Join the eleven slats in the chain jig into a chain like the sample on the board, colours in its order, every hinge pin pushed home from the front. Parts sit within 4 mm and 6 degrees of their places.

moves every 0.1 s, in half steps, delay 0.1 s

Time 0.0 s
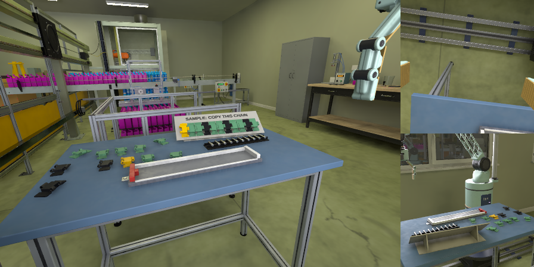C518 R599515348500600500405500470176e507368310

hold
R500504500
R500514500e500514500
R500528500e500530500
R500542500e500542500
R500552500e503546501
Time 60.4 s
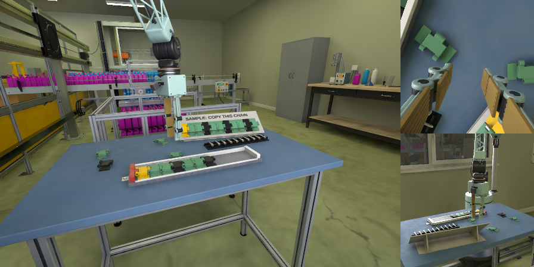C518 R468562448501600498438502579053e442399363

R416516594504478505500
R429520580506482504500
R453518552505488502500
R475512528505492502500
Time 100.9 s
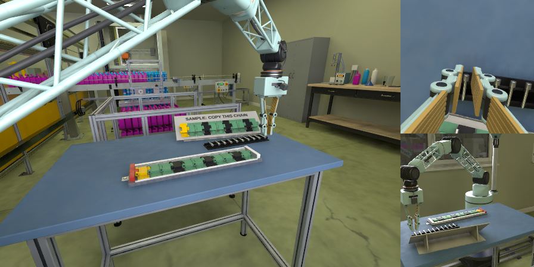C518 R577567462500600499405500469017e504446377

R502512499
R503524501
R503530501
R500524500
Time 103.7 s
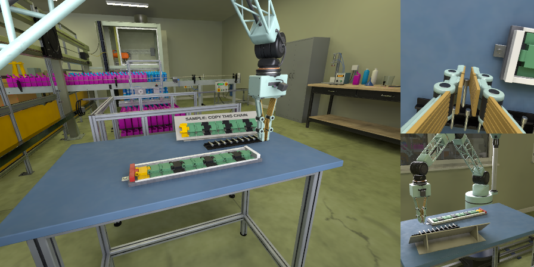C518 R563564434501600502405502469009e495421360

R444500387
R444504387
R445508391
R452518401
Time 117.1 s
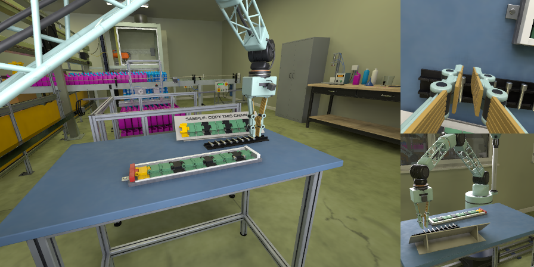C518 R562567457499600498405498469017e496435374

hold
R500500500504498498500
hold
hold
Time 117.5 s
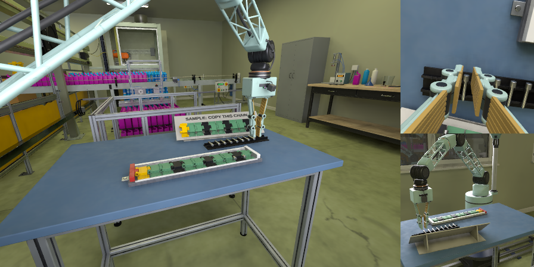C518 R563567457500600500405500469016e495434373

R501512502
R503524501
R503530501
R500522500
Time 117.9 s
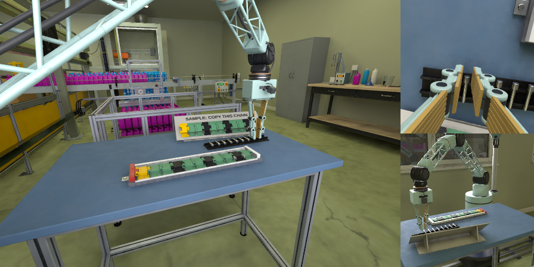C518 R563571457500600500405500469016e496435374

R499512498
R499506498
R500502500
hold
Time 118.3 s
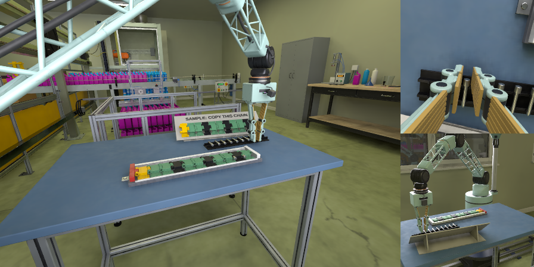C518 R563572457500600500405500469016e496436374

hold
hold
R500500500500500500484
hold
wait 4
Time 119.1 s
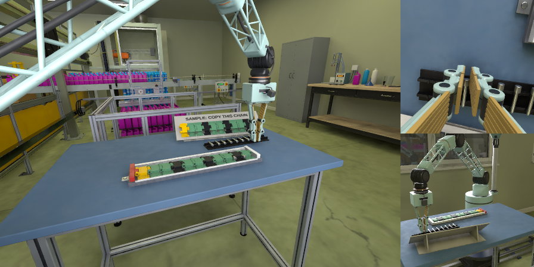C518 R563572457500600500405500469010e496436374

hold
hold
R500484500
R500468500
R497458493
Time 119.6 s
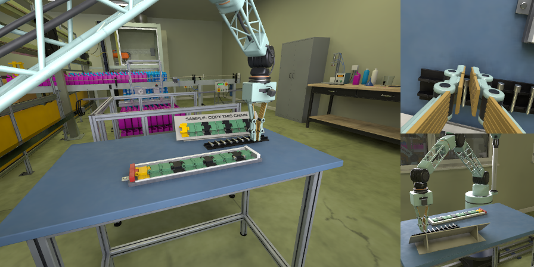C518 R563570457500600500405500469009e496436374

R490462482
R477476455
R462488429
R449498404
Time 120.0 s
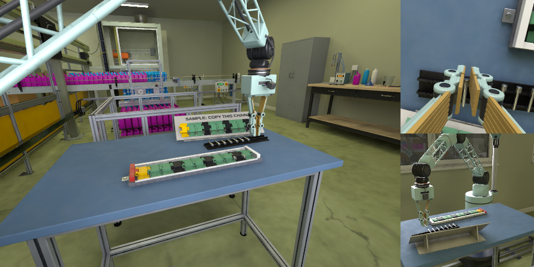C518 R558564449500600501405501469009e492425367

R442498392
R439498385
R437498386
R437498386
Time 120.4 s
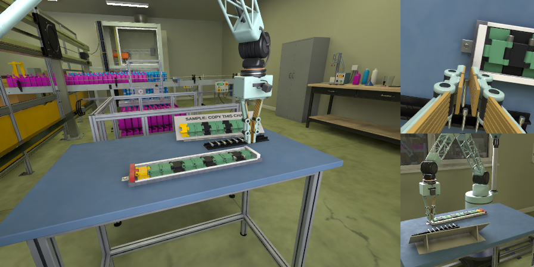C518 R548564429502600503405502469009e485412356

R437500386
R439502385
R440510388
R444520398
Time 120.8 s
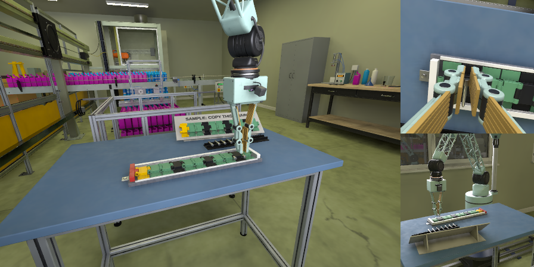C518 R535565405501600502405502469009e478399342

R452528412
R469526441
R485518469
R496506491
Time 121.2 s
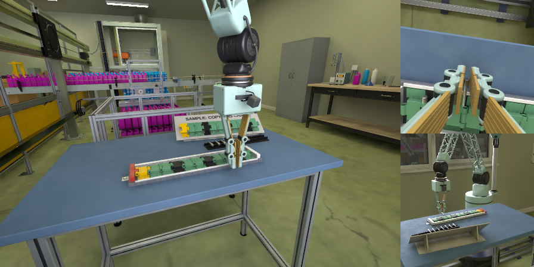C518 R526569389501600502405501469009e474393334

R499502498496500502500
hold
hold
R497506503502502499500
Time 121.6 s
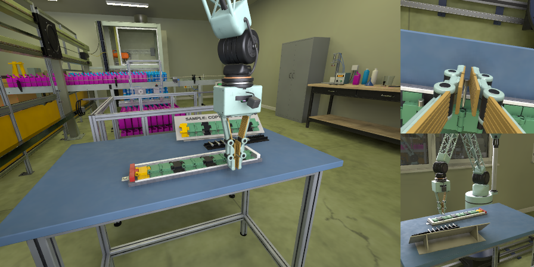C518 R526570389500600500405500469009e475394335

R496510506
R496508510
R495504513
R494502518501500502500
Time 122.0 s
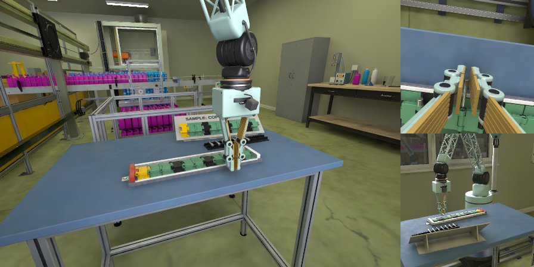C518 R525571390500600501405500470009e475394336

R494502522
R492500527
R488498533502500499500
R489500535
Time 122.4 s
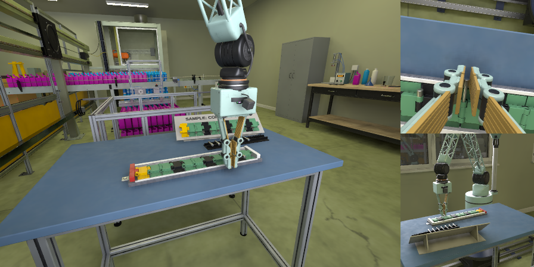C518 R524572395499600501405500470009e474395339

R490500532
R493500525
R494500518
R496500510
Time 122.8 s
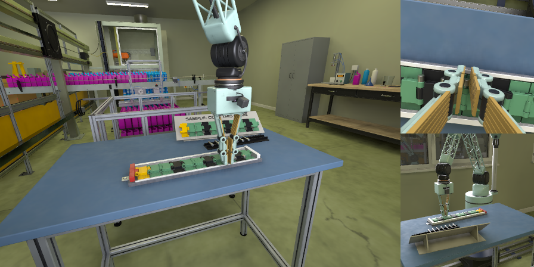C518 R522571401500600501405500470009e473396342

hold
hold
hold
R501500502500500500515
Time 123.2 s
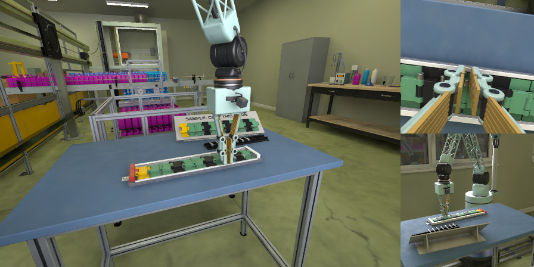C518 R521572402500600501405500470009e473397343

R500500500500500500507
R500500500
hold
hold
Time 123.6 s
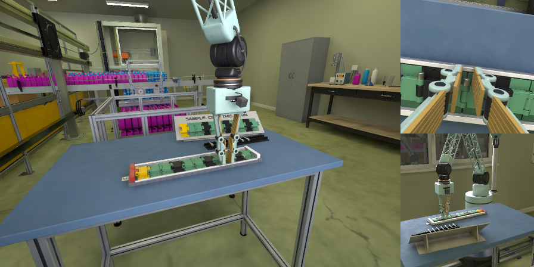C518 R521571402500600500405500470016e473397343

hold
hold
hold
R501486497
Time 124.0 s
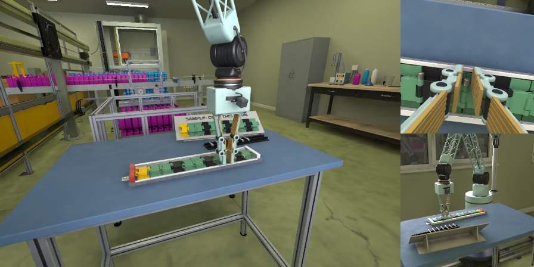C518 R521571402500600501405500470017e473397343

R501470497
R504458505
R510462520
R525478544
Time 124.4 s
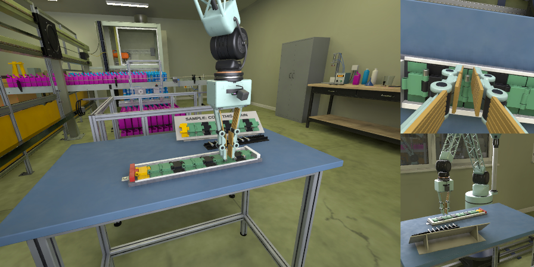C518 R522564403500600501405501470017e470394340

R544492568
R559504590
R567504602
R570502610
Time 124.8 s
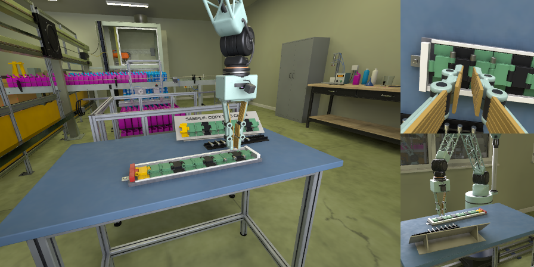C518 R531563417499600500405499470017e475399346

R571502611
R570504610
R570508610503498497500
R563514597
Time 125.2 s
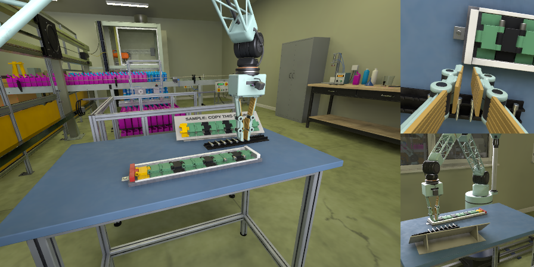C518 R546563439499600499405498470017e484414360

R555520585
R537518556
R519514531
R506504510
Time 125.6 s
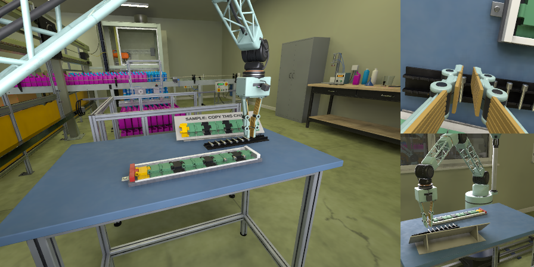C518 R555566454499600498405498469017e491429371

hold
R500500500
hold
R501504502
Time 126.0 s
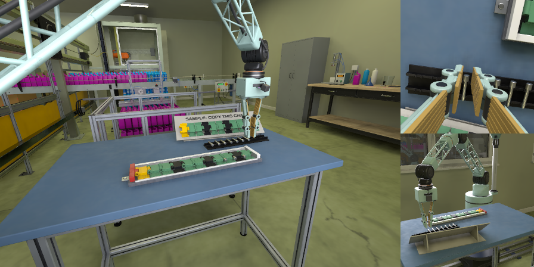C518 R555567455500600500405500469017e491429372

R500512500
R500522500
R500526500
R501522502
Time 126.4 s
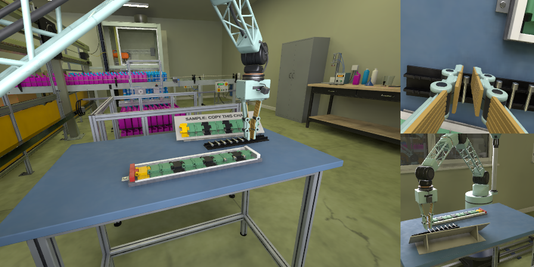C518 R555570455500600500405500469017e491429372

R501514502
R500506500
hold
hold
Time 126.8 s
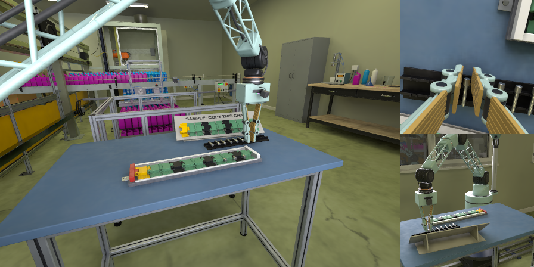C518 R556572455500600500405500469016e492431373

hold
R500500500500500500484
hold
hold
hold
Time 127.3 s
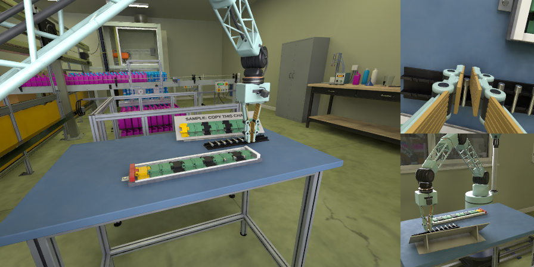C518 R556572455500600500405500469010e492431373

hold
hold
R502484499
R499470498
R497458493
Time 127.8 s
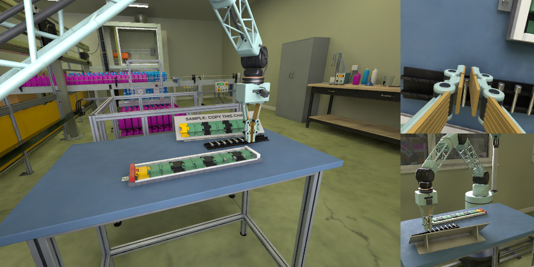C518 R556572455500600500405500469009e492430373

R491462484
R475476456
R459490428
R446498403
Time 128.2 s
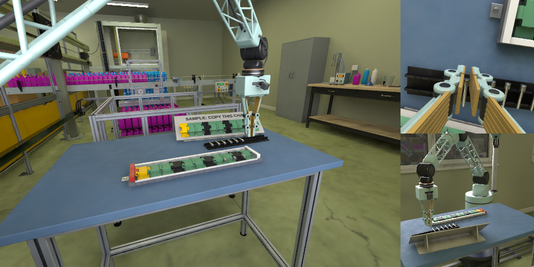C518 R552564449501600501405501469009e487420365

R439498391
R434496384
R433498383
R434498384
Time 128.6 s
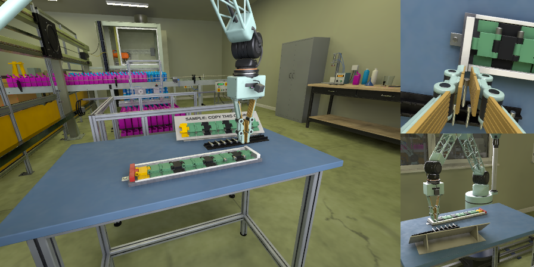C518 R541564429502600502405502469009e481408354

R437500386
R434504384
R435510386
R441520397
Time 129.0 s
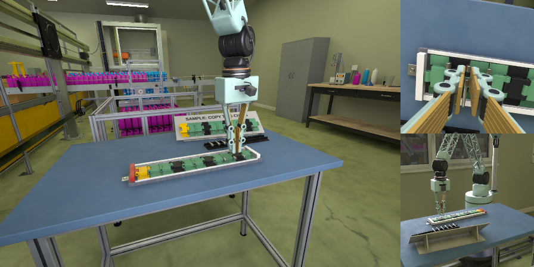C518 R528564405502600502405502469009e473395341

R452528412
R470526443
R483516470
R494506490
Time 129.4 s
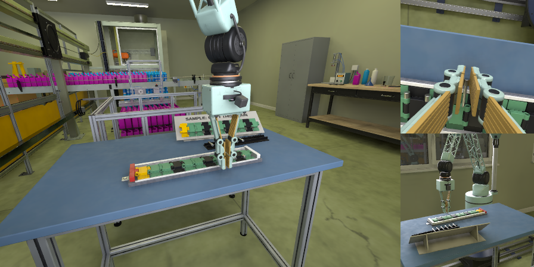C518 R518569387501600502405502469009e469390333

hold
hold
hold
R497506503500502500500
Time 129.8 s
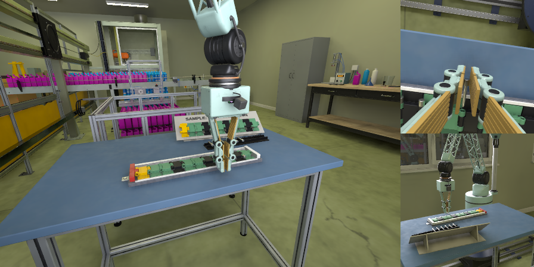C518 R517570386500600500405500469009e469391333

R496510506
R496510510500502500500
R495504513
R493502518
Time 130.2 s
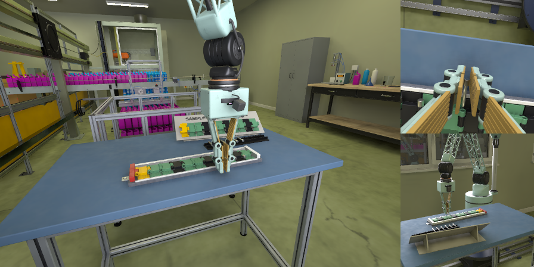C518 R516571387500600500405500470009e470392335

R492500523
R492500527
R490500532
R489500535
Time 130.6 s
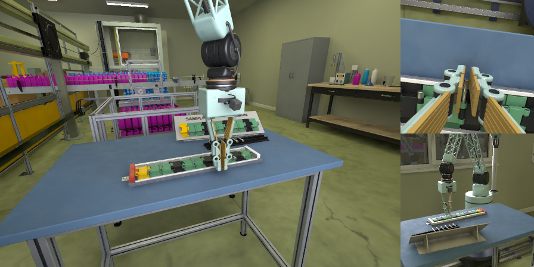C518 R515571392500600500405500470009e469392338

R490500532
R491500525
R494500518
hold
